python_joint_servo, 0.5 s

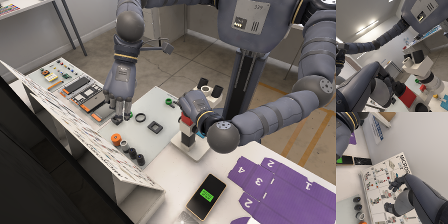R joints 99 26 -90 71 75 -63 12, 718 -114 328, 13 -20 -97, 84 55 -1, 38, tips 15 20 125, 24 73 126, 6 74 125, -10 40 66, -21 39 60. L joints 73 15 -62 48 134 -96 -92, 557 4 265, -27 -51 -82, 50 65 -57, 0, tips 21 -44 80, 18 -48 124, 6 -44 74, -10 -40 66, -22 -39 60. Torso joints 741. Base. Camera 942 232 754, -50 -42 -75, -59 80 -5
right.servo_j([1.731, 0.447, -1.568, 1.235, 1.316, -1.100, 0.202])
right.gripper.move(0.038)
right.move_thumb(0.015, 0.020, 0.125)
right.move_index(0.024, 0.073, 0.126)
right.move_middle(0.006, 0.074, 0.125)
right.move_ring(-0.010, 0.040, 0.066)
right.move_little(-0.021, 0.039, 0.060)
left.servo_j([1.269, 0.262, -1.087, 0.843, 2.346, -1.676, -1.609])
left.gripper.move(0.000)
left.move_thumb(0.021, -0.044, 0.080)
left.move_index(0.018, -0.048, 0.124)
left.move_middle(0.006, -0.044, 0.074)
left.move_ring(-0.010, -0.040, 0.066)
left.move_little(-0.022, -0.039, 0.060)
torso.move(0.741)
base.move(0.000, 0.000, 0.000)

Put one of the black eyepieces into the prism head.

right.servo_j([1.494, 0.483, -1.575, 1.209, 1.326, -0.834, -0.102])
right.move_ring(-0.010, 0.041, 0.066)
right.move_little(-0.021, 0.039, 0.059)
left.servo_j([1.269, 0.261, -1.087, 0.842, 2.346, -1.677, -1.610])
left.move_thumb(0.022, -0.045, 0.081)
left.move_index(0.018, -0.047, 0.125)
left.move_middle(0.006, -0.043, 0.074)
